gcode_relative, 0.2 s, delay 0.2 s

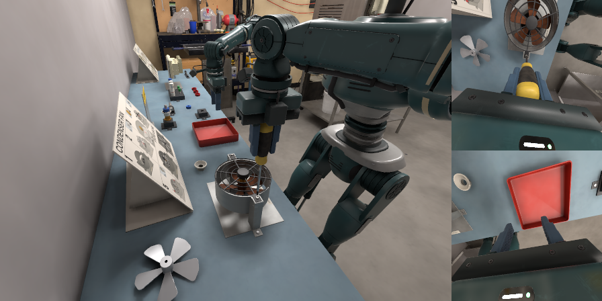R 411 -343 181, -1 -1 -100, -2 -100 1, 58. L 446 141 266, -1 -2 -100, -100 9 1, 29. Base. Camera 637 464 508, -26 -79 -56, -95 32 0

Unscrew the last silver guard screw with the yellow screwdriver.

T2 G91 G1 X0.1 Y-0.1 Z0.0 A-0.1 B0.1 C-25.1 S0.0
